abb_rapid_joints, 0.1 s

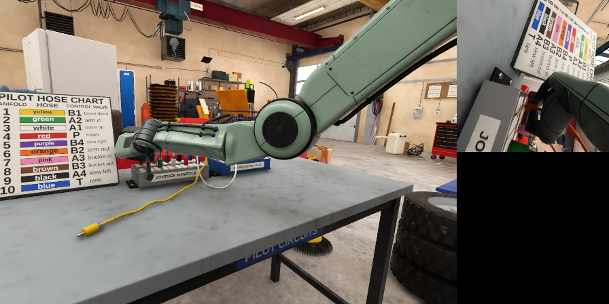R joints -16 39 50 -54 -29 -12, 909 112 926, 62 -66 -42, 75 66 8, 1, tips 20 40 127, 25 67 130, 8 54 76, -13 51 67. Torso joints 650. Camera 133 435 1100, 71 -68 -18, -69 -73 4
MoveAbsJ [-16.3,38.9,50.4,-54.4,-28.9,-12.3], vmax, fine, tool0;
g_MoveTo 1.4;
Set_thumb [20.3,39.8,127.0];
Set_index [24.6,67.0,130.4];
Set_middle [8.3,53.5,76.2];
Set_ring [-13.4,50.9,67.3];
Set_torso [649.9];

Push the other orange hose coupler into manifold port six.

MoveAbsJ [-16.1,38.7,47.8,-61.0,-26.2,-4.1], vmax, fine, tool0;
g_MoveTo 0.0;
Set_thumb [25.4,60.6,116.3];
Set_index [29.7,44.9,115.9];
Set_middle [8.3,53.0,76.4];
Set_ring [-13.4,50.9,67.2];
